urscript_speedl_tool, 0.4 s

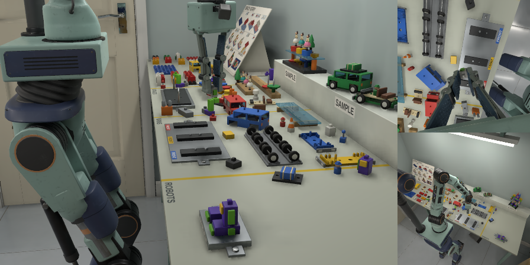R 28 213 1004, 0 100 2, -84 1 -54, 18. Base. Camera 349, 0 32 95, 100 1 0

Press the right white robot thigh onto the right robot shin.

speedl(in_tool([0.246, 0.149, -0.011, -0.01, 0.00, 0.36]), a=5)
rq_move(239)
set_base([0.000, 0.000, 0.000])
